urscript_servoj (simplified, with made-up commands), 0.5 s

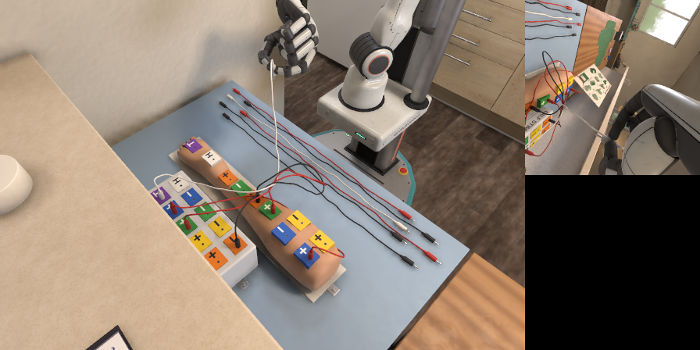R joints 29 -25 128 -73 -88 24, 537 28 360, 95 15 -25, -16 99 0, 0, tips 27 53 155, 28 78 157, 9 64 89, -14 61 79, -31 59 72. Torso joints 361. Base. Camera 1013 553 860, -39 -48 -79, -74 67 -3
servoj([0.5025, -0.4315, 2.2417, -1.2700, -1.5296, 0.4114])
rq_move(255)
set_thumb([0.027, 0.053, 0.155])
set_index([0.028, 0.078, 0.157])
set_middle([0.009, 0.064, 0.089])
set_ring([-0.014, 0.061, 0.079])
set_little([-0.031, 0.059, 0.072])
set_torso([0.361])
set_base([0.000, 0.000, 0.0000])

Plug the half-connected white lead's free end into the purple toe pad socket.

servoj([0.6822, -0.1624, 2.3093, -1.2011, -1.6887, 0.1103])
rq_move(254)
set_thumb([0.031, 0.072, 0.145])
set_index([0.029, 0.061, 0.147])
set_middle([0.009, 0.065, 0.089])
set_little([-0.030, 0.059, 0.073])
set_base([0.000, 0.000, 0.0002])
